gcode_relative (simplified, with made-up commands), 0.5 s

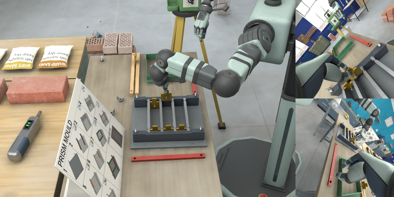R 342 1 149, 0 0 -100, 10 99 0, 8, tips 13 24 105, 13 54 105, 5 36 62, -8 34 55. L 375 381 104, -5 -9 -99, -43 90 -6, 0, tips 14 -32 104, 14 -46 106, 6 -38 53, -8 -36 47. Base. Camera -108 1526 1065, 34 -70 -63, -91 -41 -5

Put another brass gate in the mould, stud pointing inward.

T1 G91 G1 X0.0 Y0.0 Z0.0 A0.0 B0.0 C0.0 S8.2
T2 G91 G1 X0.2 Y-0.5 Z-8.1 A-0.1 B0.6 C0.0 S0.0
